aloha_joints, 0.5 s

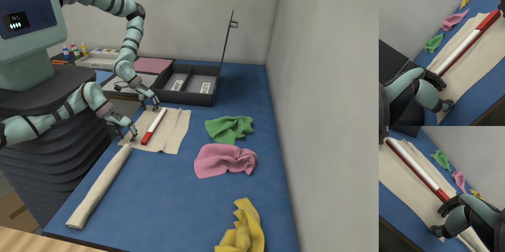R joints 6 4 -64 98 0 -98 97, 273 42 13, 3 0 -100, 100 0 3, 30, tips 12 18 104, 18 60 105, 3 60 105. L joints 32 65 -96 123 7 -77 133, 271 258 13, 3 0 -100, -100 -5 -3, 30, tips 12 -17 104, 18 -59 105, 3 -60 105. Torso joints 363. Base. Camera 662 -528 527, -21 79 -58, 97 25 0
[0.563, 1.135, -1.670, 2.146, 0.122, -1.342, 2.315, 0.37, 0.012, -0.017, 0.104, 0.018, -0.059, 0.105, 0.003, -0.060, 0.105, 0.109, 0.064, -1.123, 1.710, -0.005, -1.703, 1.700, 0.37, 0.012, 0.018, 0.104, 0.018, 0.060, 0.105, 0.003, 0.060, 0.105, 0.363, 0.000, 0.000, 0.000]

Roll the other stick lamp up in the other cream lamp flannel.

[0.561, 1.131, -1.670, 2.135, 0.113, -1.339, 2.318, 0.26, 0.013, -0.023, 0.104, 0.018, -0.055, 0.105, 0.003, -0.059, 0.104, 0.112, 0.064, -1.125, 1.703, -0.011, -1.696, 1.704, 0.25, 0.013, 0.023, 0.105, 0.018, 0.056, 0.105, 0.003, 0.057, 0.105, 0.363, 0.000, 0.000, 0.000]
